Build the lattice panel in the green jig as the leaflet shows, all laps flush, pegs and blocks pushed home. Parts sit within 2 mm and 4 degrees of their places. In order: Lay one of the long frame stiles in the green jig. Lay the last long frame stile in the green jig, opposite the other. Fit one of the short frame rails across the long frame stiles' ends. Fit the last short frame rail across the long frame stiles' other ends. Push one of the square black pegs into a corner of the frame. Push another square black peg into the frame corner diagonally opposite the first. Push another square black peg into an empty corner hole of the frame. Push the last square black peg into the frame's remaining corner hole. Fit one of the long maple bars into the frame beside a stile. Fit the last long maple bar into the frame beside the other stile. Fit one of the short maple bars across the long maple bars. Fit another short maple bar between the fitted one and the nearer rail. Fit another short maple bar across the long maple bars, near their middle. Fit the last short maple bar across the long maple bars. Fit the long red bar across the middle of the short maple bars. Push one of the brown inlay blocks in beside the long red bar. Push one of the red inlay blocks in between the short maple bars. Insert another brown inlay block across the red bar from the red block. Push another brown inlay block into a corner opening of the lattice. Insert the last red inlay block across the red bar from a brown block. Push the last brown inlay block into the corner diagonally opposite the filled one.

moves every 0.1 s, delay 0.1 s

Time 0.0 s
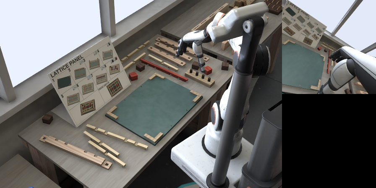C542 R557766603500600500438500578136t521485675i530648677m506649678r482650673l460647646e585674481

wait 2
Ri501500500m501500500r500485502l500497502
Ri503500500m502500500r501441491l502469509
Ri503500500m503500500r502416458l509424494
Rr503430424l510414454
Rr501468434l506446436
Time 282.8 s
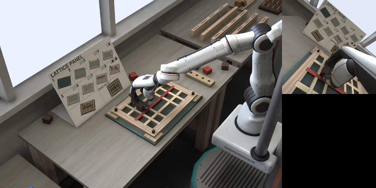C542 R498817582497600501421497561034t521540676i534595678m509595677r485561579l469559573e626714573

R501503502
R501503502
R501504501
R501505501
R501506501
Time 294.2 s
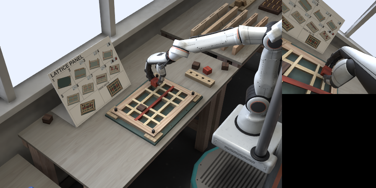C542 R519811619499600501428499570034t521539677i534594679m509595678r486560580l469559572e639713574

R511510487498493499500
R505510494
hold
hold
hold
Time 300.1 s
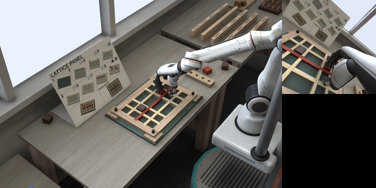C542 R530819608499600501425499567049t521531677i533601678m509602678r486557593l470555585e652714572

R501489500
R500484501
R501484503
R507488509500499500500i499500500
R514493518500498500500
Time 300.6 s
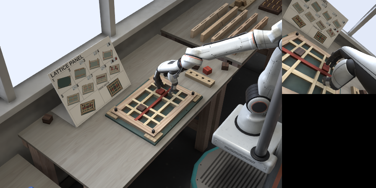C542 R530813608499600501425499567049t521531677i534602678m509602678r486557593l470555585e655714571

R521496529499497500500
R528497538499496499500
R531498543500495500500
R532499544501495500500
R533500545501495499500
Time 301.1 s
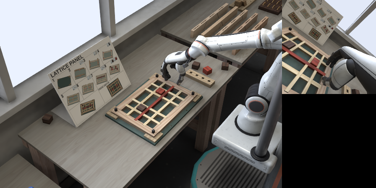C542 R542811624499600500421500561049t521531677i533602678m509602678r486557593l470555585e660716564

R532500544501495499500
R532500544501496499500
R533500545501496499500
R533500546501495499500
R532500545501495499500
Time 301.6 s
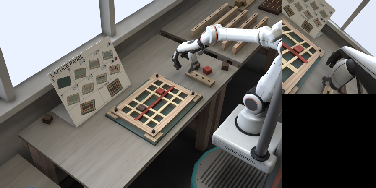C542 R559811648499600500416499554049t521531677i533602678m509602678r486557593l470555585e653715559

R532502543501495499500
R531504542501495499500
R526507536501496499500
R520510528500497499500
R513511517
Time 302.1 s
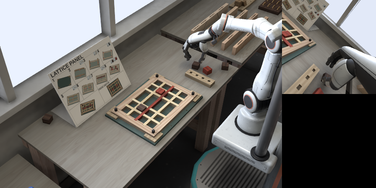C542 R575812671499600500411499546049t521531677i533602678m509602678r486557593l470555585e642713569

R506510508
R502505502501500499500
hold
R500499499
R500500499
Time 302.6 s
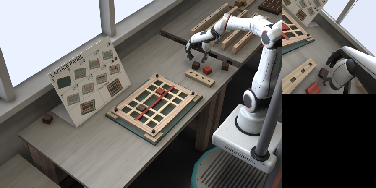C542 R579816676500600500410500545049t521531677i533602678m509602678r486557593l470555585e640713575

hold
hold
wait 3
R500505502
R499511503500501500500
R499516503
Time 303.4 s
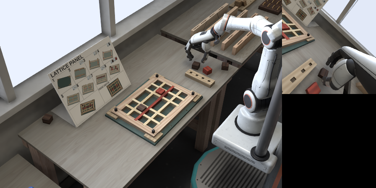C542 R579817676500600500411500545049t521531677i533602678m509602678r486557593l470555585e640713575

R499518502
R500517500
R500512499500500501500
R501506499
hold
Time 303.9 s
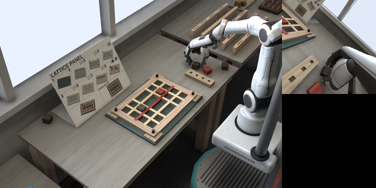C542 R578826677500600500411500545049t521531677i533602678m509602678r486557593l470555585e639713580

R500499500
hold
Rt500503500i500498500m500498500
Rt500505500i500496500m500495500
hold
Rt500504500i500496500m500495500
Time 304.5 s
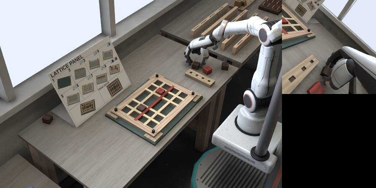C542 R578826677499600500411499545045t522534677i533600678m509600678r486557593l470555585e639713580

Rt500504500i500496500m500495500
Rt500504500i500496500m500495500
Rt500499500i500496500m500501500
Rt500503499i501500500m500499499
Rt500509498i500498499m500496498r500500498l501501498
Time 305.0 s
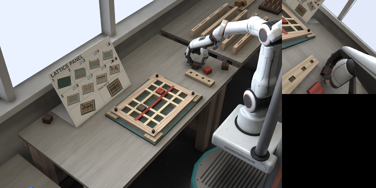C542 R578826677499600500411499545037t522536677i533595678m509595678r486557593l470555585e639713580

Rt501515497i499496499m500493498r500500496l501501496
Rt501515497i499494499m500492498r500500496
Ri499493499r500500496l501501496
Rr500500496l501501496
Ri499493498r500500496
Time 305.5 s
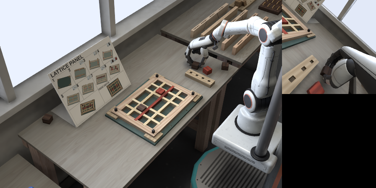C542 R578826677499600500411499545034t522539676i533595678m509594678r486557589l470556580e639713580

Rr500501496l500501497
R501499500r500501496l500501497
R501494500
R500487499r499501496l500501497
R499478498
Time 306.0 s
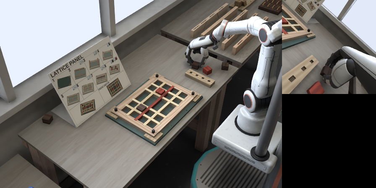C542 R578825677499600500411499545034t522539676i533594678m509594678r486558583l470558575e639713580

R497472496500498500500
R492473487500492500500r500502499l500501499
R487478478500487500500
R482486471500484499500
R479493467499482500500
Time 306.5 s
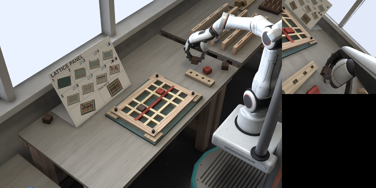C542 R575813672499600501407499536034t522539676i533594678m509594678r486560580l469560573e641713573

R478498465499481500500
R479500465499480500500
R479500465498480500500
R478500465498481501500
R478500466499481501500
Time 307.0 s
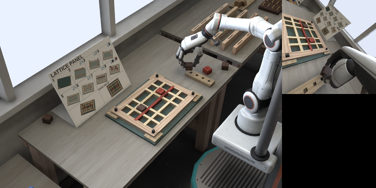C542 R563811654500600501400500501034t522539676i533594678m509594678r486560580l469560572e642713571

R478500465499480501500
R479500465499481500500
R479500466498481500500
R478499465498480501500
R478499466498481501500
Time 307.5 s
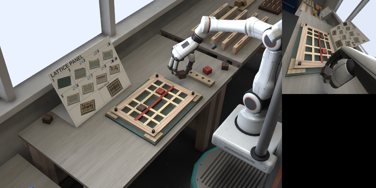C542 R552810635500600501406500466034t522539677i533594678m509594678r486560580l469560572e641713573

R479500466499481501500
R479500466499481501500
R479501466499482501500
R480503467499482501500
R484505473498485500500
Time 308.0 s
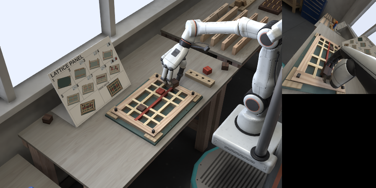C542 R540810616499600501424500435034t522539677i533594678m509594678r486560580l469560572e636713578

R487507479498488500500
R492509486499492501500
R496508493
R499505497499499501500
hold
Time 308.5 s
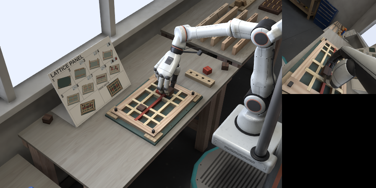C542 R534814606500600500438500422034t522539677i533594678m509594678r486560580l469560572e631714581

hold
hold
hold
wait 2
R502502499
R504505498499500500500
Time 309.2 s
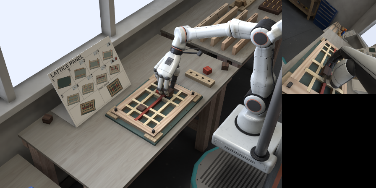C542 R533815606499600499438499422034t522539677i533594678m509594678r486560580l469560572e630714581

R503505498
R501504500
R500503500
R499503500
R500503500
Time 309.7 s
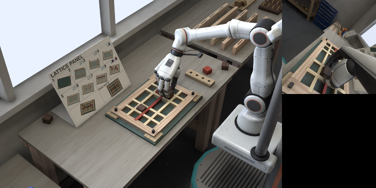C542 R534817606499600498438498422034t522539677i533594678m509594678r486560580l469560572e630714582

R501504500
R502504500
R501504500
R501504500
R501503500
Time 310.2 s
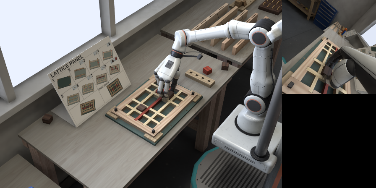C542 R534820605499600498438498422034t522539677i533594678m509594678r486560580l469560572e629714582

hold
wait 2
Rt501507499i500497500m500496499
Rt500501500i500499500m500499500
Rt500499500i500501500m500501500
Rt500499500i500502500m500502500
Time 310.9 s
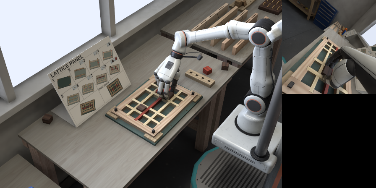C542 R534821605499600498438498422036t522538677i534595678m509594678r486560580l469560572e629714582

Rt500498500i500503500m500502500
Rt500498500i500503500m500503500
Rt500495500i500505500m500505500r500499502l501497503
Rr500497509l500498504
Rl501497508
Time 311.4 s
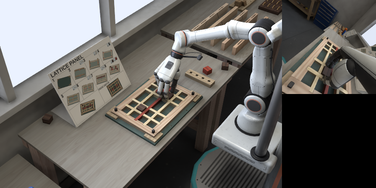C542 R534821605499600498438498422043t522534677i534599678m509599678r486560580l469559573e629714582

Rr500499505l500499505
Rr500500503
Rr500500503l500500502
Rl501500502
Rr500500503l501500502
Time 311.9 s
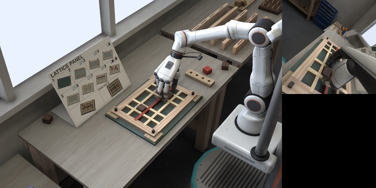C542 R534821605499600498438498422049t522531677i534602678m509601678r486557590l469556580e629714582

Rr500500503l501500502
Rl500500502
hold
R501497500l500499501
R501492500
R502487501
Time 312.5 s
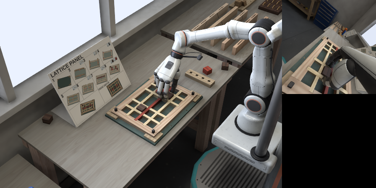C542 R534820605499600498438498422049t522531677i534602678m509601678r486557594l469556584e629714582

R503484504
R508486509
R514493515500500499500
R514502516
R509508511
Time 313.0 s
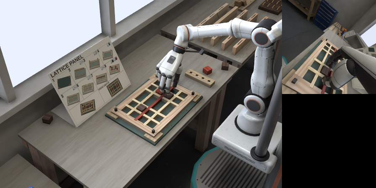C542 R537814609499600499438498422049t522531677i534602678m509601678r486557594l469555584e632714581

R505510505
R502509501
R500506500
hold
Rm500501500
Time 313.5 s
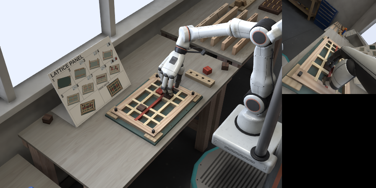C542 R540818612500600498438498422048t522531677i534601678m509601678r486557594l469555584e630714582

R501501500
hold
R501498500m500502500
R501493500
R500487500
R501484500m500499500
R505486503500501500500
R511490508500504500500
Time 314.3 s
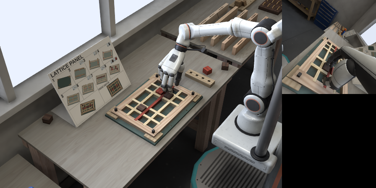C542 R540814612500600499438499422049t522531677i534601678m509603678r486557594l469555584e632714581

R520494515500508500500
R530496521500511500500
R537498527500513500500
R541499530500515499500
R543500531500517499500
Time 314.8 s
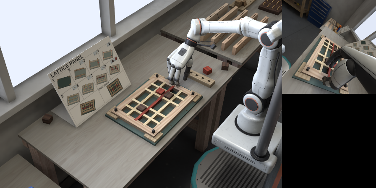C542 R552811622498600499426498433049t522531677i534601678m509602678r486557594l469555584e639713576

R544500532501517499500
R543500532501516498500
R543500532501516498500
R543501532501516498500
R543501532501516498500
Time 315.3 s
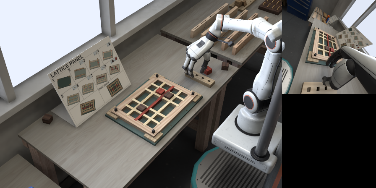C542 R575811639498600499409497459049t522531677i534601678m509602678r486557594l469555584e643713568

R543500533500517498500
R544500533500517498500
R544501533501516497500
R543501532501516497500
R542501532501516498500
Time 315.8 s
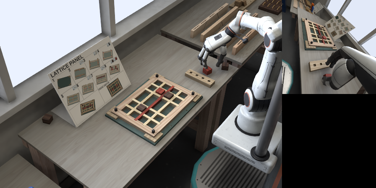C542 R599811657498600498401498489049t522531677i534601678m509602678r486557594l469555584e641713569

R541503531501516498500
R536506527501514498500
R529509522501511498500
R519511515501507498500
R510510508501504498500
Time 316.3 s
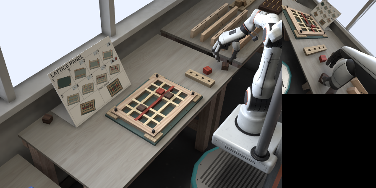C542 R619813672498600499401498516049t522531677i534601678m509602678r486557594l469555584e641713576

R504507502
R501503500
hold
hold
hold
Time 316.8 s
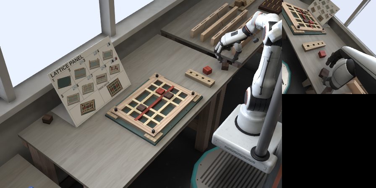C542 R622817674500600499402500520049t522531677i534601678m509602678r486557594l469555584e641713578

hold
hold
R499500500
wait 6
R499502501500501501500
R499506503
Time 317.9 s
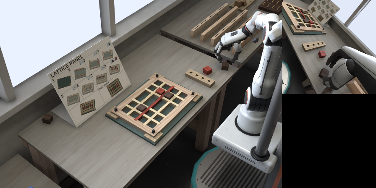C542 R621817674500600500402500520049t522531677i534601678m509602678r486557594l469555584e641713578

R499510504
R499513504500501501500
R499514502
R500514501
R500511500501500500500
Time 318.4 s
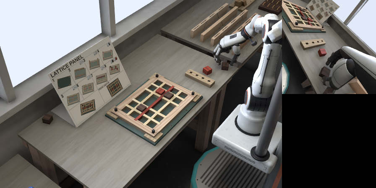C542 R621823676498600499402498522049t522531677i534601678m509602678r486557594l469555584e642713582

R500507499
R500503499
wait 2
Rt500504500i500497500m500498500
Rt500506500i500495500m500495500
Ri500495500
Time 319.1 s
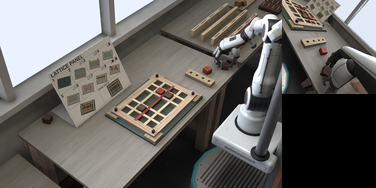C542 R621826676498600500402498521048t522532677i534601678m509601678r486557594l469555584e642713584

Rt499505500i500495500m500495500
Rt499505500i500495500m500495500
Rt499500500i500494500m500495500
Rt501505498i500498499m500499499r500500499
Rt501512497i499496498m500497498r500500496l501501497
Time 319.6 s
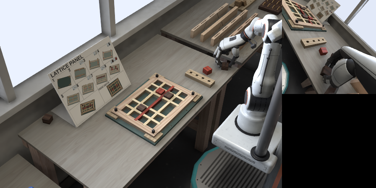C542 R621826676498600500402498522036t521537677i534594679m509595678r486557594l469555584e642713584

Rt502518496i499495498m500496498l501501496
Rt502515496m499494498r500500496l502501496
Ri499492499m499493498r500500496l501501496
Rt501514497i499492498r500500496
Rr500501496l500501497
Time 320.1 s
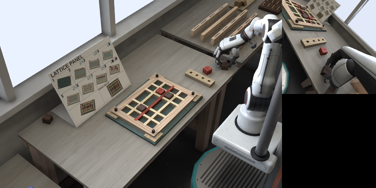C542 R621826676498600500402498522034t522540676i534595678m509595678r486557589l471556579e642713584

Rr499501496l500501497
R500495500
R500488499m500494498r499501496l500501497
R499479498
R496474496500498500500r500501497l500501497
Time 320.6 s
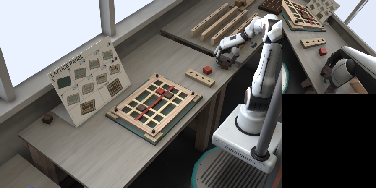C542 R621824676498600500402498522034t521539677i534594678m509595678r486558583l469558575e642713582

R487473488500494500500r500502498
R478477478499489500500
R470485470499486500500
R465492465499484500500
R462496463499482500500
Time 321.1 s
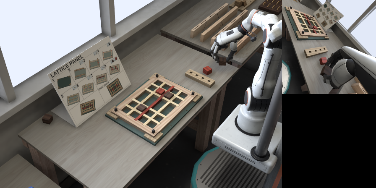C542 R612812667499600500400498507034t521539677i534594678m509595678r486560580l469559572e640713573

R462498463499482501500
R462499462499482501500
R462500462499482501500
R462500463499482501500
R462500463499482502500
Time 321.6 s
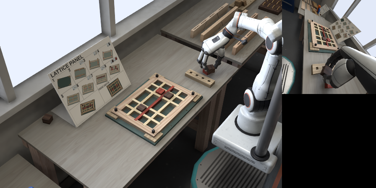C542 R592810647500600501403500474034t521539677i534594678m509595678r486560580l469559572e643713564

R462499462498482502500
R462499462498482501500
R462500462499482501500
R463500463499483502500
R464501465499483502500
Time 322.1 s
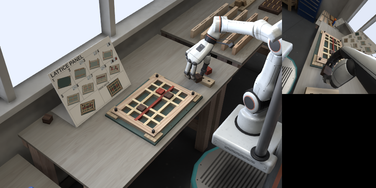C542 R571810627500600500418501443034t521539677i534594678m509595677r486560580l469559572e646713565

R466503467499484502500
R471506471498487502500
R478507478498490502500
R487508487499494502500
R494508494499497502500
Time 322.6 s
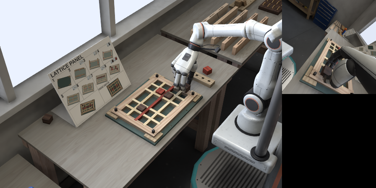C542 R555812610500600500435500424034t521539677i534594678m509595677r486560580l469559572e642713572

hold
R500501500
hold
hold
hold
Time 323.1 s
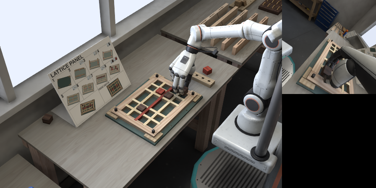C542 R553815609499600499438498422034t521539677i534594678m509595677r486560580l469559572e641713573

hold
hold
hold
hold
R501499500
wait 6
R502502498500499500500
R503504497500498499500
R503505498
R501505499
